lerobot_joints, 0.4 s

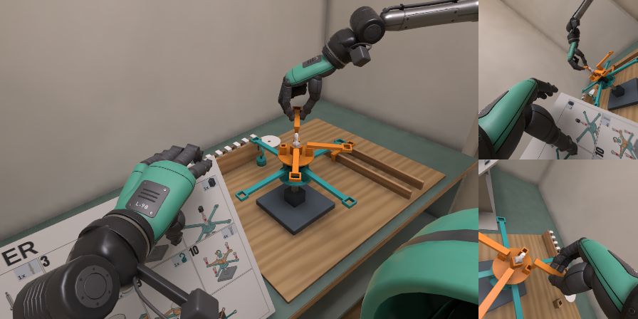R joints 120 51 -108 107 95 -44 11, 538 -89 232, 10 6 -99, 69 71 12, 6, tips 15 36 124, 24 57 125, 6 57 125, -10 43 56, -22 42 51. L joints -5 40 37 134 102 -67 -46, 405 250 266, 54 -39 -74, -34 70 -62, 96, tips 15 12 123, 21 -106 124, 4 -106 125, -13 -107 122, -28 -104 102. Torso joints 253. Base. Camera 75 360 565, 70 -43 -57, -57 -82 -9
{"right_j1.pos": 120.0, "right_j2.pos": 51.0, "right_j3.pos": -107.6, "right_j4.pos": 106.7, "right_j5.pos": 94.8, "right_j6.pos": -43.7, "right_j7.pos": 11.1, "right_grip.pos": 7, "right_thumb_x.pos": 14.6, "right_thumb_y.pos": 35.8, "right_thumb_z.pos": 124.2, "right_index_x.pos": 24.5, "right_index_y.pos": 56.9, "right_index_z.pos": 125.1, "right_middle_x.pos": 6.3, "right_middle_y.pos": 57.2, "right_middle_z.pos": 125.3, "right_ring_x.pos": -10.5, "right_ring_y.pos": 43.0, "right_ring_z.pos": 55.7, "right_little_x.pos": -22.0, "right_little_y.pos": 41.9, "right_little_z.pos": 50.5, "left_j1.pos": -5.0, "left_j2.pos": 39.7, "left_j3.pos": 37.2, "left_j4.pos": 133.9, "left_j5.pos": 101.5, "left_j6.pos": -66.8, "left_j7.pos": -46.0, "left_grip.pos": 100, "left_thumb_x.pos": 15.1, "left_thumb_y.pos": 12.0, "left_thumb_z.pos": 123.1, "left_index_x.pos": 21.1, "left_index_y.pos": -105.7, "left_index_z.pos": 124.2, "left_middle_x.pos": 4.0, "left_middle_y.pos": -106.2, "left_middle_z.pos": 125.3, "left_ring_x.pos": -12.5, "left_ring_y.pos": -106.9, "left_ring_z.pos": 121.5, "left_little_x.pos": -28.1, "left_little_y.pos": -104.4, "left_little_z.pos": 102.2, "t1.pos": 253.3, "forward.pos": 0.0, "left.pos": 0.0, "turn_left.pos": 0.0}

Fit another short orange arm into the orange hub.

{"right_j1.pos": 119.5, "right_j2.pos": 51.5, "right_j3.pos": -107.9, "right_j4.pos": 107.4, "right_j5.pos": 93.9, "right_j6.pos": -43.0, "right_j7.pos": 12.3, "right_grip.pos": 0, "right_thumb_x.pos": 17.8, "right_thumb_y.pos": 61.0, "right_thumb_z.pos": 113.6, "right_index_x.pos": 21.3, "right_index_y.pos": 44.8, "right_index_z.pos": 120.4, "right_middle_x.pos": 5.1, "right_middle_y.pos": 45.4, "right_middle_z.pos": 119.6, "right_ring_x.pos": -10.7, "right_ring_y.pos": 43.3, "right_ring_z.pos": 55.6, "right_little_x.pos": -21.6, "right_little_y.pos": 41.9, "right_little_z.pos": 50.4, "left_j1.pos": -5.0, "left_j2.pos": 39.7, "left_j3.pos": 37.2, "left_j4.pos": 133.9, "left_j5.pos": 101.5, "left_j6.pos": -66.8, "left_j7.pos": -46.0, "left_grip.pos": 100, "left_thumb_x.pos": 15.1, "left_thumb_y.pos": 12.0, "left_thumb_z.pos": 123.1, "left_index_x.pos": 21.1, "left_index_y.pos": -105.7, "left_index_z.pos": 124.2, "left_middle_x.pos": 4.0, "left_middle_y.pos": -106.2, "left_middle_z.pos": 125.3, "left_ring_x.pos": -12.5, "left_ring_y.pos": -106.9, "left_ring_z.pos": 121.5, "left_little_x.pos": -28.1, "left_little_y.pos": -104.4, "left_little_z.pos": 102.2, "t1.pos": 253.3, "forward.pos": -0.1, "left.pos": 0.0, "turn_left.pos": 0.0}
